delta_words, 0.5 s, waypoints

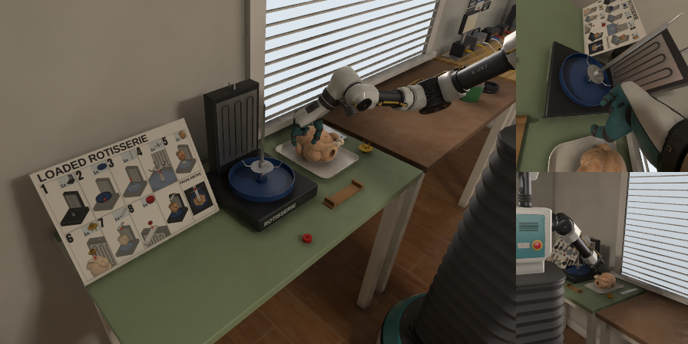R 154 620 997, -1 99 14, -98 1 -17, 28, tips 15 17 124, 15 76 125, 7 43 74, -10 41 66, -22 39 60. Base. Camera 1609, 1 60 80, 100 -1 0

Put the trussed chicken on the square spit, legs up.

R right 51 down 10 away 19 tipaway 17 ccw 30 tipright 7 close 1t500500500i500500500m500500500l500500500 B500500500
